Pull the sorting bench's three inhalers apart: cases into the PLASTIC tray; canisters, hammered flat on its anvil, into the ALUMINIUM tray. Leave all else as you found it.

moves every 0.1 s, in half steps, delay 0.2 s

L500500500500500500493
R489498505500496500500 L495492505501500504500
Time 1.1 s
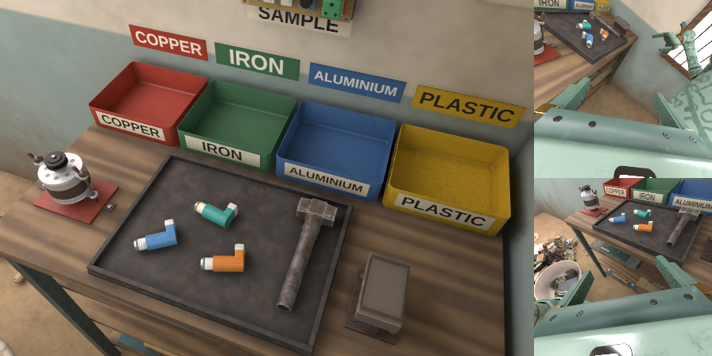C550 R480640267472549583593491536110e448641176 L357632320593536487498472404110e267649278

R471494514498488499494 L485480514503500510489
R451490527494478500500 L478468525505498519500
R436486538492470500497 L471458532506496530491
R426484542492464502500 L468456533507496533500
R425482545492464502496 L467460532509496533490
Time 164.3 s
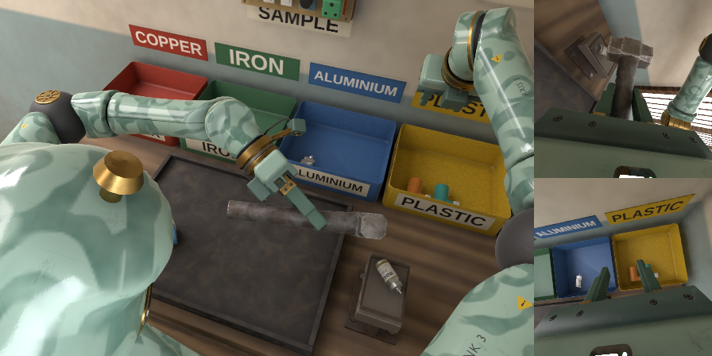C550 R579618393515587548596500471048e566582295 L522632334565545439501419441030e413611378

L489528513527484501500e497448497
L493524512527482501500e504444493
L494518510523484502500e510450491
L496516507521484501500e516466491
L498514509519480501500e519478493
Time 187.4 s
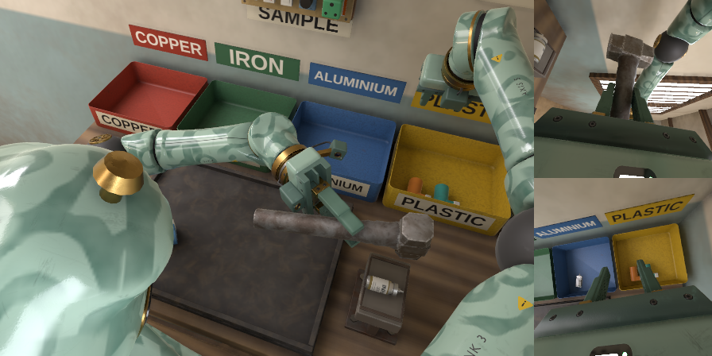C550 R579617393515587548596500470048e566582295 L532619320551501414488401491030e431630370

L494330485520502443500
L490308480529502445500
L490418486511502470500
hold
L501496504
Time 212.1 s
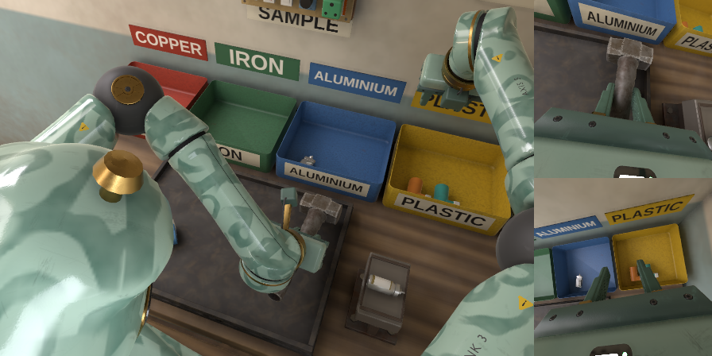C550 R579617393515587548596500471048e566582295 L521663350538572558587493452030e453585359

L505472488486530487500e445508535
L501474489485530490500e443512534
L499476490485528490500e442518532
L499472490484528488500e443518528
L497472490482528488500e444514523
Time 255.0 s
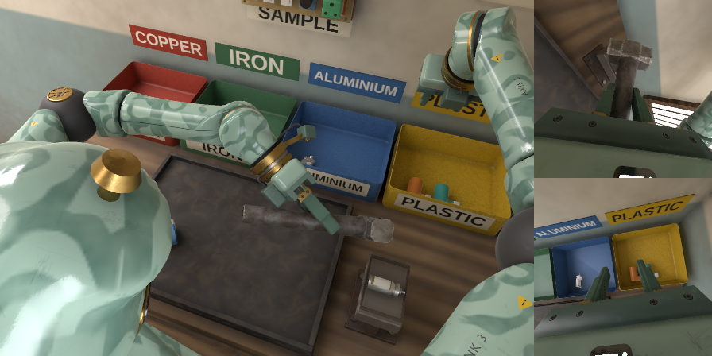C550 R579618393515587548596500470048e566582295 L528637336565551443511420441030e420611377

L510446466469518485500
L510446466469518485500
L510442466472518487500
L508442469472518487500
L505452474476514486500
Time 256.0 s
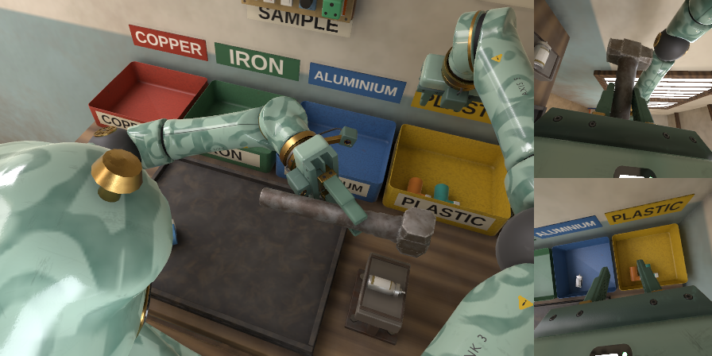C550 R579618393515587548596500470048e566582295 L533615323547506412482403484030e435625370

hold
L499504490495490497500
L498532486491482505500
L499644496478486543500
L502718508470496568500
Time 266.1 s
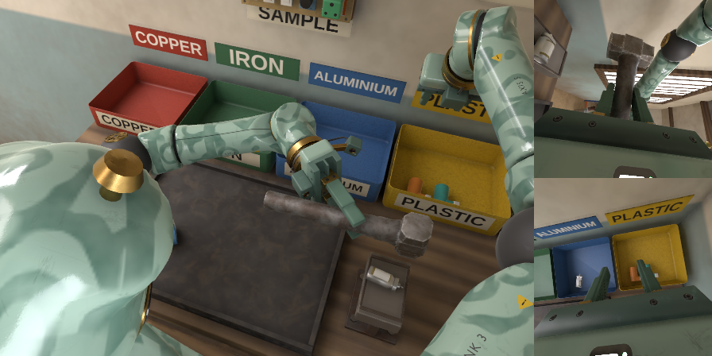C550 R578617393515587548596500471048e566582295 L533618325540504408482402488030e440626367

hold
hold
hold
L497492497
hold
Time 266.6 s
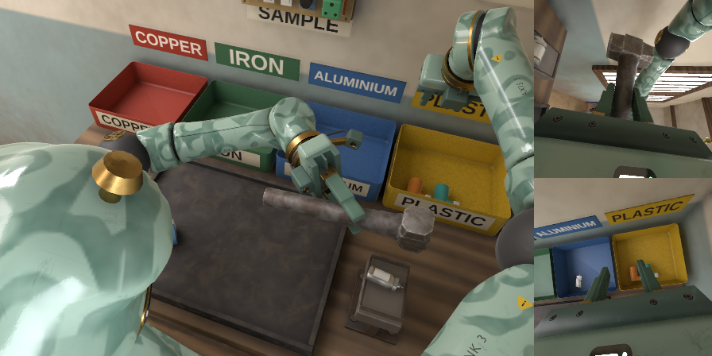C550 R579617393515587548596500470048e566582295 L533617325540503408481403488030e439626368

hold
hold
L500496508494504500500
L501520518488506509500
L504634515481502546500
L503712505480498572500
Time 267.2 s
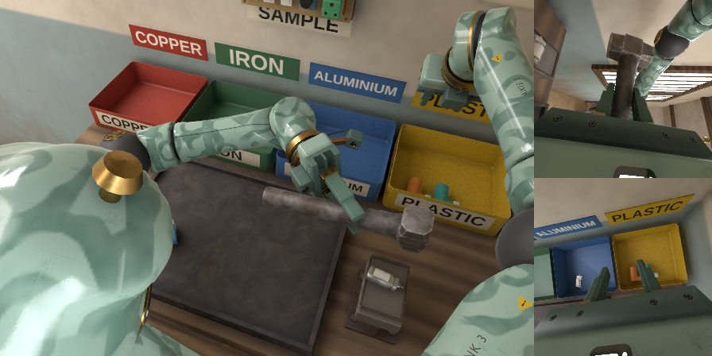C550 R579617393515587548596500470048e566582295 L533617326538502408482402490030e440625367

L500542500493500512500e501508496
L497320495514502436500e491438527
L492316494515502440500e492438525
L490424494505500474500e498476509
Le499502502
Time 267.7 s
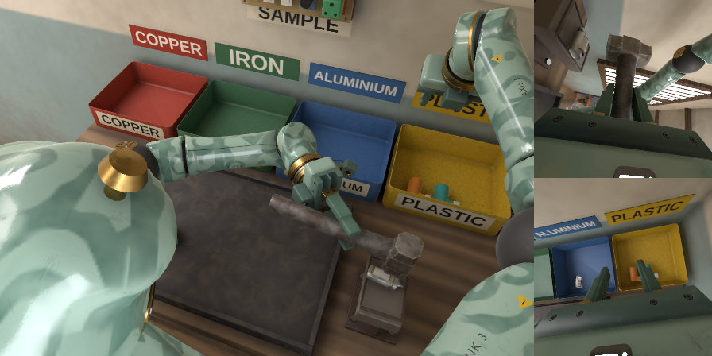C550 R579618394515587547596500470048e566582295 L534626328537501407493400496030e442627366

L501494502
hold
L497512497497500503500
L501628502489498542500
L503710505484494571500
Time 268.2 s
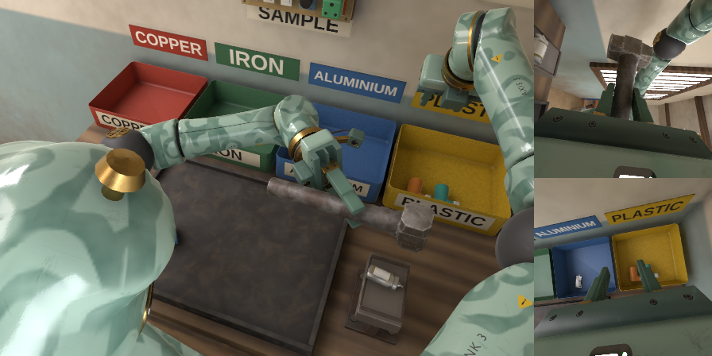C550 R579618394515587547596500471048e566582295 L534617328537501407483402493030e441623367

L501542502497496511500
L495318497514500434500
L492312494515502440500
L492428492503502474500
L500490500
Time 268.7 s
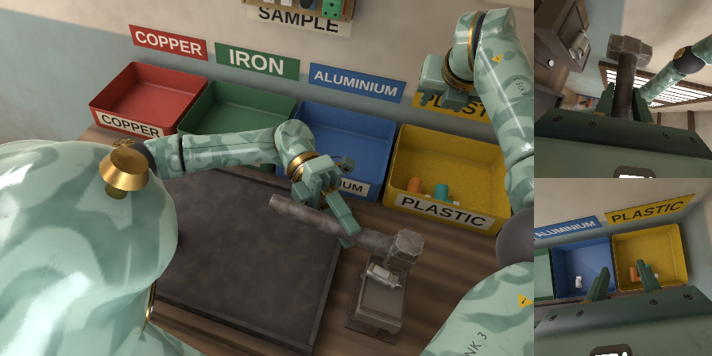C550 R579618394515587547596500470048e566582295 L534625329539503408493400493030e440626367

hold
L497492497497500495500
hold
L501564502493500519500
L504692514484498562500
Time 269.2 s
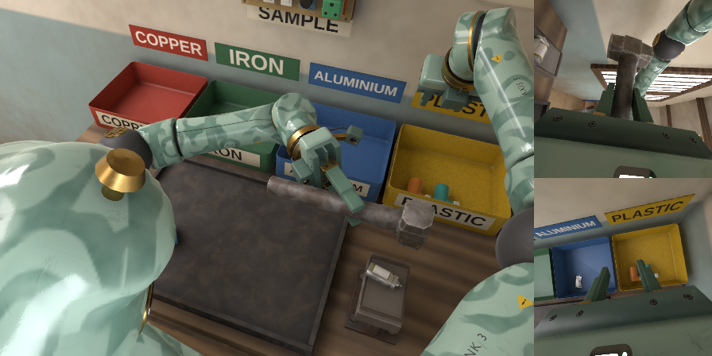C550 R579618393515587548596500470048e566582295 L533617329539501408483402491030e440624368

L501658512485498552500
L499424502503500472500
L494304493517502433500
L489350490509502448500
hold
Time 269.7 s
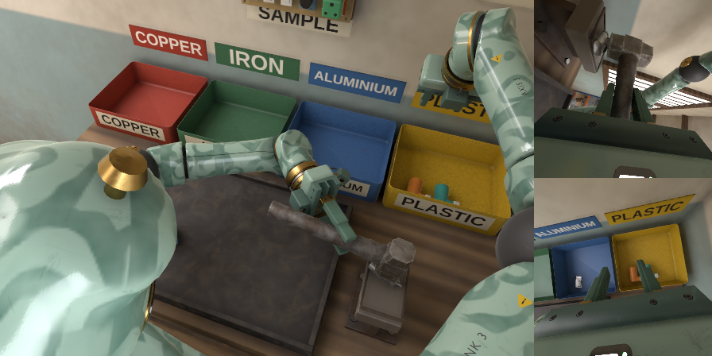C550 R579618394515587547596500470048e566582295 L535635331539504408503400497030e441629365

L501496504497500497500
hold
L497490495
L497494495501498496500
L498502501506494498500
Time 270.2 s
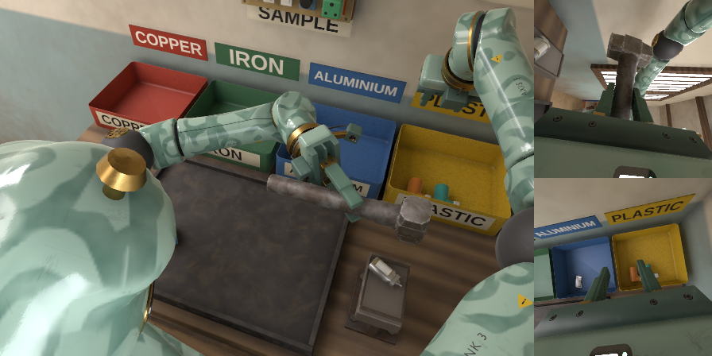C550 R579618394515587547596500471048e566582295 L534617331538501408482402492030e441624367

L495512505511490503500
L493520506520486505500
L491526506524482506500
L491526506526482505500
L490526509526482505500
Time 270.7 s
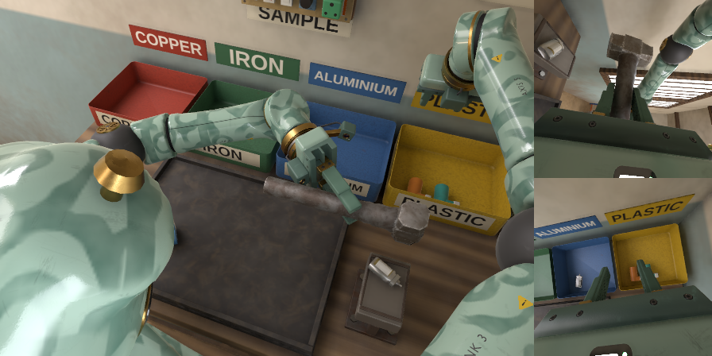C550 R579618393515587548596500471048e566582295 L533620331545513412488403480030e436622370

L492526510527482507500
L492524510524480506500
L492522510524480506500
L490520511524480506500
L492520510525480508500
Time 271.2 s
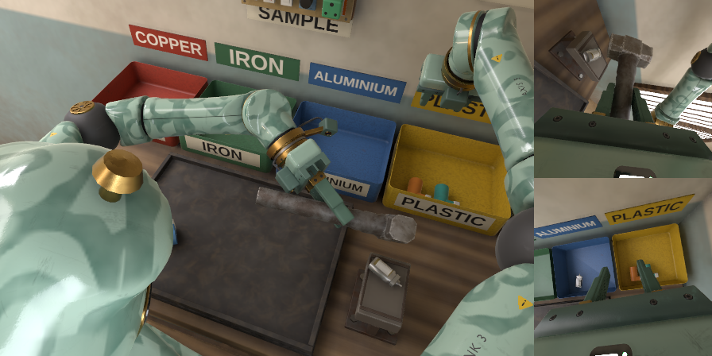C550 R579618393515587548596500471048e566582295 L531630334558541429505412453030e427614375

L492520510525480508500
L492520510522480506500
L493520512522478506500
L493520512523478508500
L493520512525480508500
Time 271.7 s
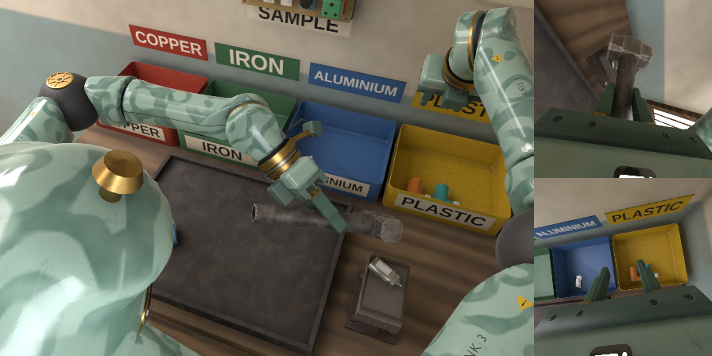C550 R579618393515587548596500470048e566582295 L530638337564562455526427437030e423601377

L493522512525480508500
L491522515524478506500
L491522513526478505500
L491522513528478505500
L490520511528478503500e541464468
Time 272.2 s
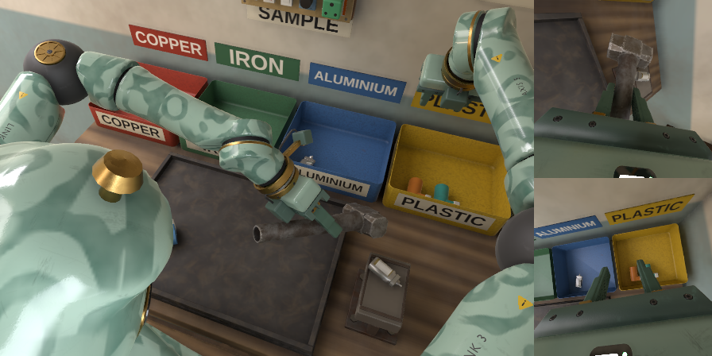C550 R579618393515587547596500470048e566582295 L528646342563577486548447430030e427584373

L490518511526476503500e541470468
L490516511525476502500e545480467
L490516509527476499500e546490469
L492512508527476499500
L489514505525474502500
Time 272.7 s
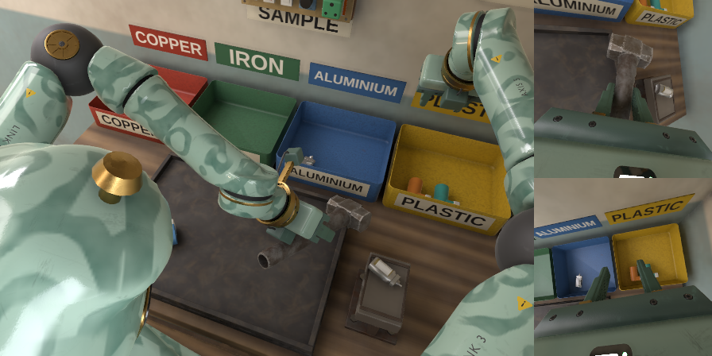C550 R579618393515587547596500470048e566582295 L526654345557580519567468433030e437575365

L489514507525474502500
L489518507526474503500
L488520507526474505500
L486526508526476505500
L488532507524480506500e554530455
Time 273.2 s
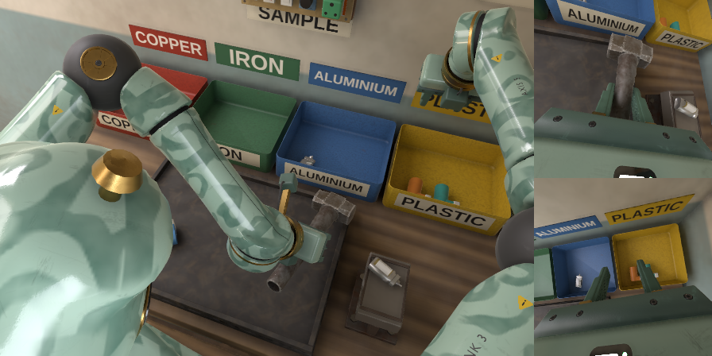C550 R579618393515587547596500470048e566582295 L523660348545574550583485447030e452574354

L489534507520484507500e547544467
Re500500500 L491530505514490505500e529546486
L494524500509494502500e519542495
L495518497e513526494
L498510501506500500511e509512494
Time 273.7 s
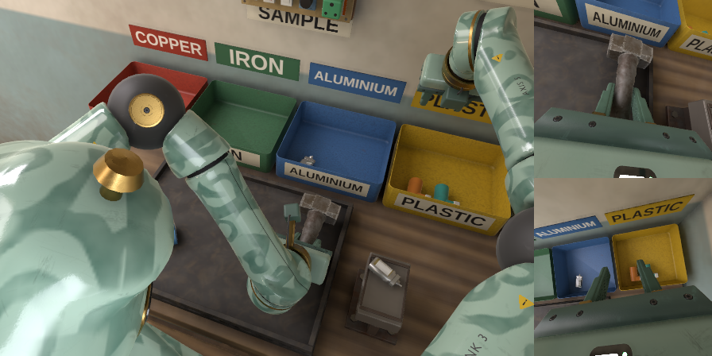C550 R579617393515587548596500470048e566582295 L521669350530566569592500461030e464582346

hold
hold
hold
hold
hold
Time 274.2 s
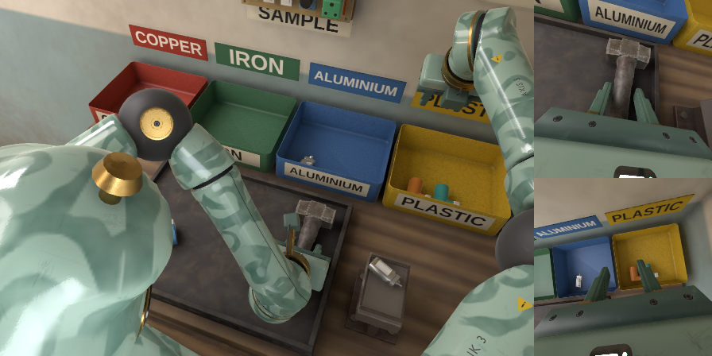C550 R579617393515587548596500470048e566582295 L520672350529564572592501462041e465586345

hold
hold
L500500500
L502502501
L501502502
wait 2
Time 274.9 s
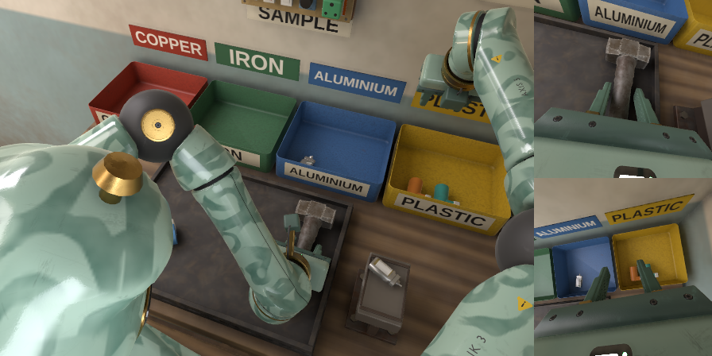C550 R579617393515587548596500470048e567582295 L521673350529563572592502462041e466587345

L500498500
L499496498
L498484492
L496468486501502502500
L501452481499512502500
L506442478499524504500
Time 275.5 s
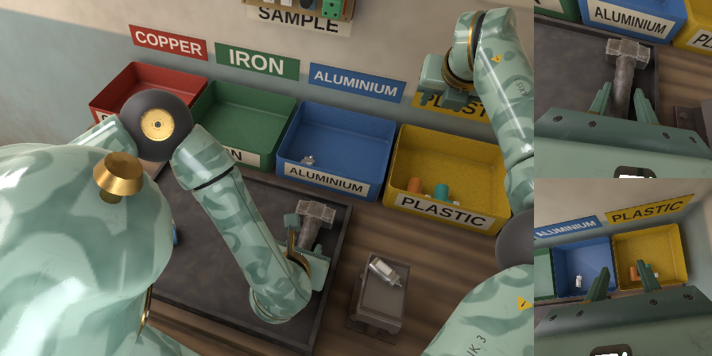C550 R579618393515587548596500470048e567582295 L521672350529563572592502462041e465586345

L514450482498532507500
L520464489496534509500
L525474493497536511500
L523478494497536511500
L523480494494534510500
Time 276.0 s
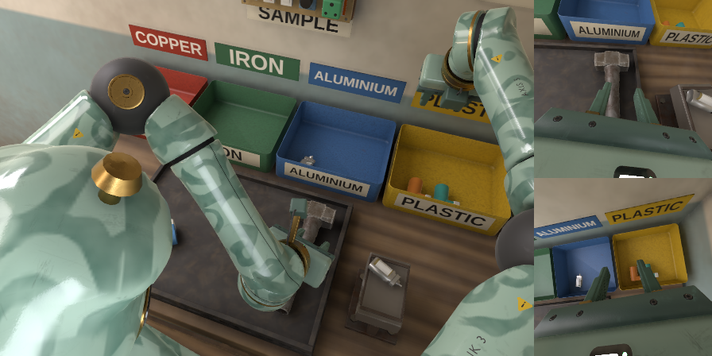C550 R578617393515587548596500471048e567582295 L523660346540567563581506442041e459576348

L524482496494534510500
L524482496494534510500
L521484494492534510500e474492519
L521486494492536510500e476496519
L523484492494536508500
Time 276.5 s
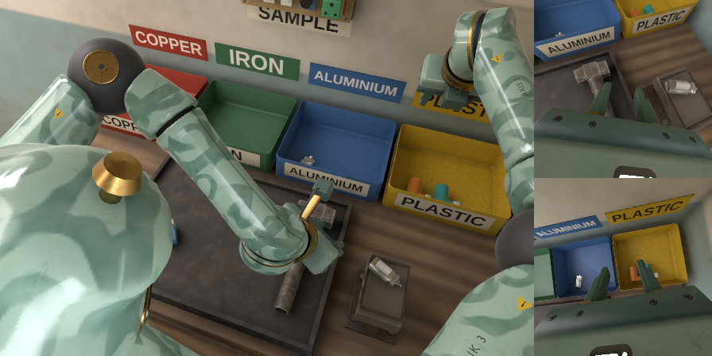C550 R579617393515587548596500471048e567582295 L530655344551574544557510418041e451574354

L522486490493534506500
L520486490491536506500
L520486489493536504500
L519488487495536503500
L517488487495536503500
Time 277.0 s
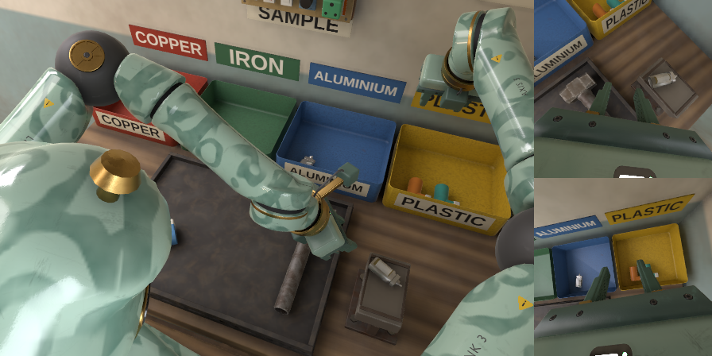C550 R579618393515587548596500470048e566582295 L536651342555581520525507404041e446575359

L517488487494536502500
L515490486496538499500
L512490484498538499500
L510490485498538499500
L509492485498538499500
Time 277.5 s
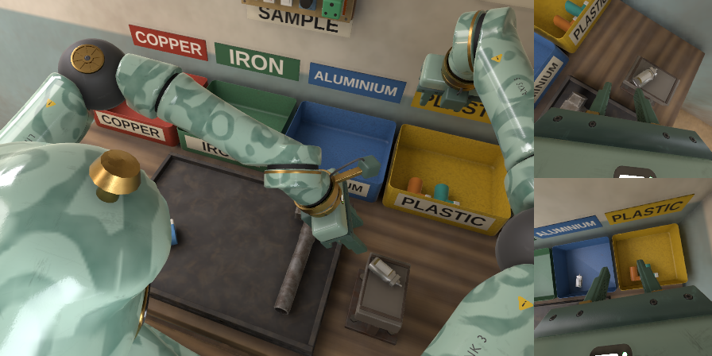C550 R579617393515587548596500470048e566582295 L541648338557582496491502400041e444580363

L509492485499538498500
L507492486499538498500
L507492486500538500500
L507492486502536499500
L505490486502536499500
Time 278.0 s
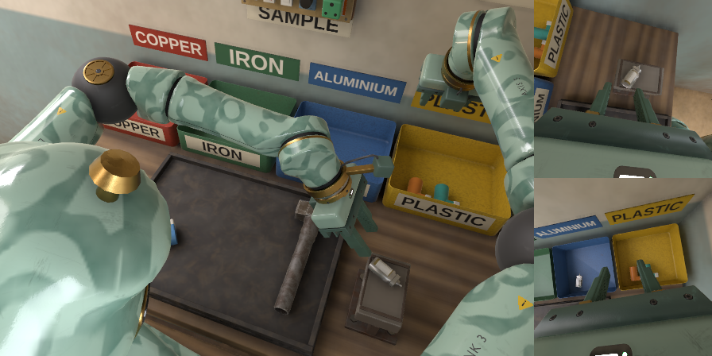C550 R579617393515587548596500470048e566582295 L544646335553581475457500410041e445589365

L505490488500536500500
L504492491501532502500
L502494493502522501500
L501498496502512499500
L499498498500504500500
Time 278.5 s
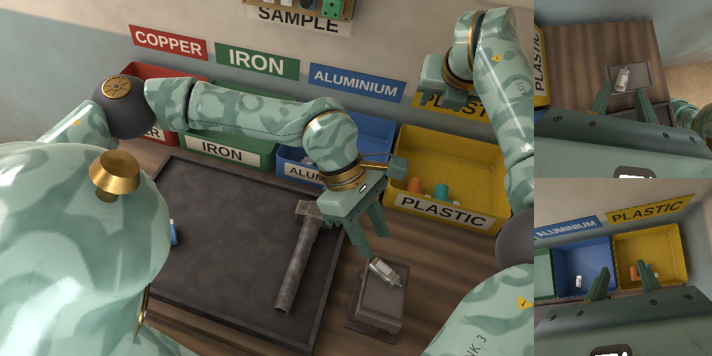C550 R579617393515587548596500470048e566582295 L546643332541582460430500428041e451593362

hold
hold
L503512497
L509526494500498500496
L514540490500496500500
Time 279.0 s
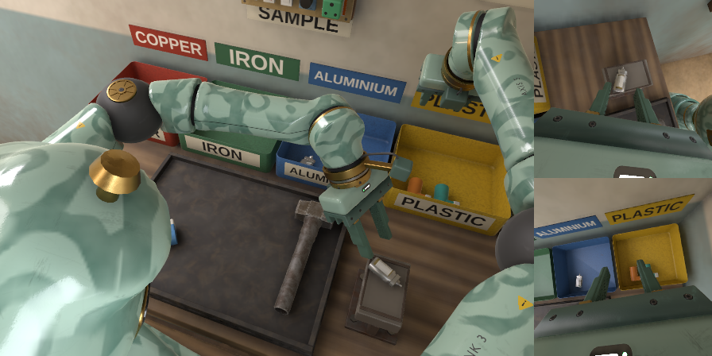C550 R579617393515587548596500470048e566582295 L546643331539582458427500432041e452594361

L515548488500494500500
L513544486
L510532491
L505520495
L503512495
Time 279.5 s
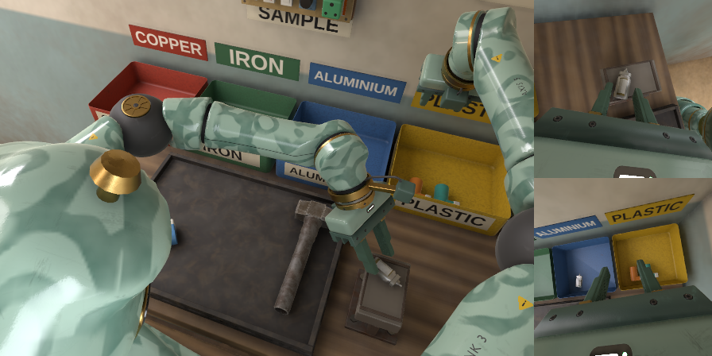C550 R579617393515587548596500470048e566582295 L550653329540582459429500430037e455600359

L501506496
hold
L499500498500500500463
hold
hold
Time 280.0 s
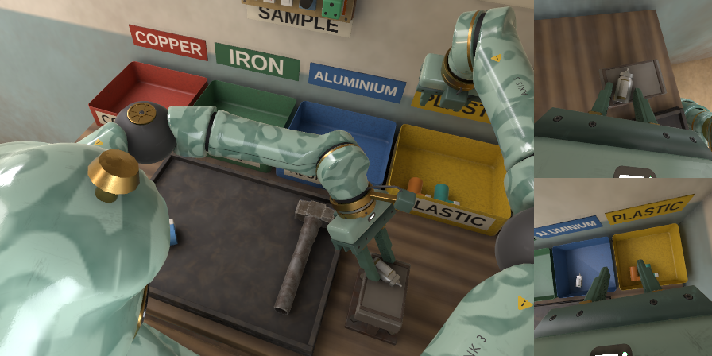C550 R578617393515587548596500471048e566582295 L550657328540582459429500430037e456602359

hold
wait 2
L499490496500496500500
L498482494500490500500
L497482488500478500500
L495490481499468498500
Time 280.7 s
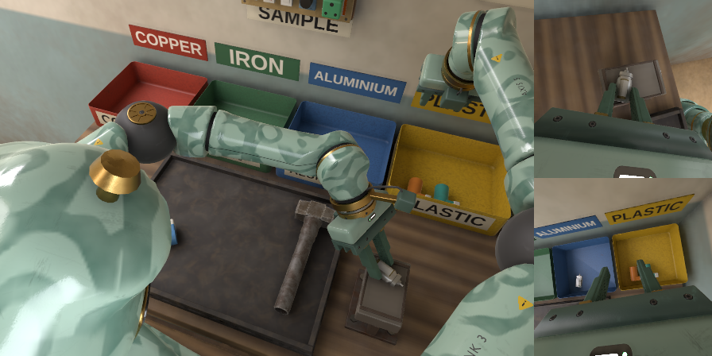C550 R579618393515587548596500470048e566582295 L551656328541582460430500429026e456601359

L494494479501464498500
L494498479500464500500
L494506479498466501500
L495512483500472500500
L495512491500484500500
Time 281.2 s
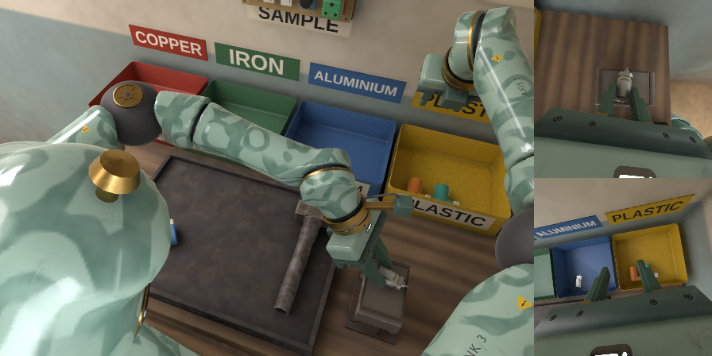C550 R578617393515587548596500470048e566582295 L549654323551582473452501412026e453593360

L497510497500494500510
hold
hold
hold
hold
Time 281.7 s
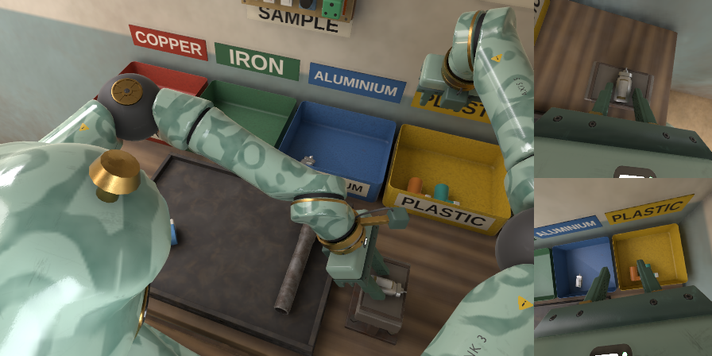C550 R579617393515587548596500470048e566582295 L549657321554582480464500407036e454590359

L500500500
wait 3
L498484501500498500500
L496468501500494500500e493472498
L489466507501484498500e491460496
L485474512501476496503e484452496
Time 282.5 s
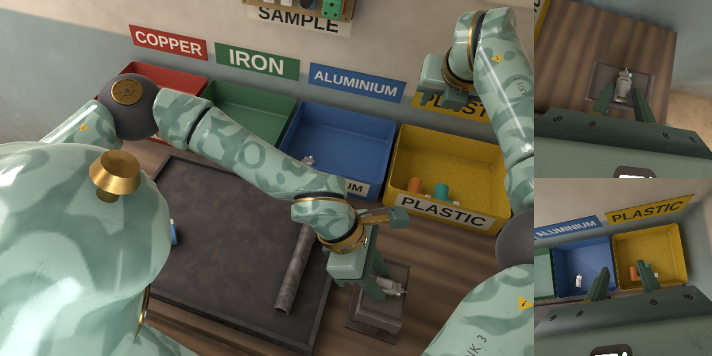C550 R579617393515587548596500470048e566582295 L549656321554582480465500406036e454589359

L481486522498470492500e480460501
L477496529495468491500
L474504536495470491500
L475506538497470488500
L474510536499466488500
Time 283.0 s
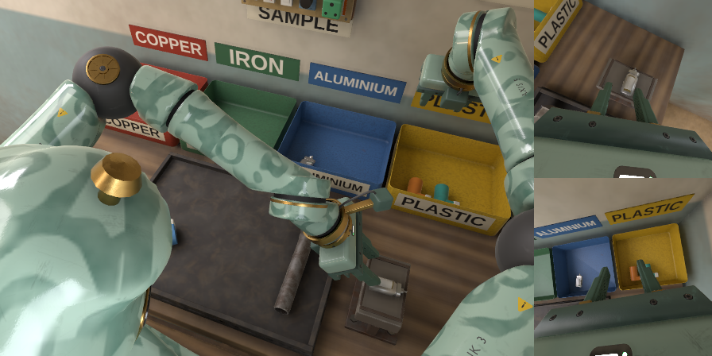C550 R579618393515587548596500471048e567582295 L544651326561579492487500401039e449579359

L476512533501464489503
L480512526502464491500
L480512520502464491500
L481510513502464493500
L478510512501464496500
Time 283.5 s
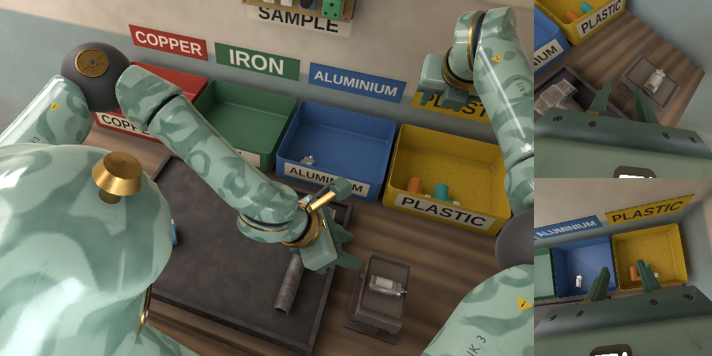C550 R579617393515587548596500471048e567582295 L538653336568572512518500402042e445581363

L478510510501464496500
L479510508501464496503e525494479
L479508508499462498500e528490474
L476508504500462500500
L472508505500464500500
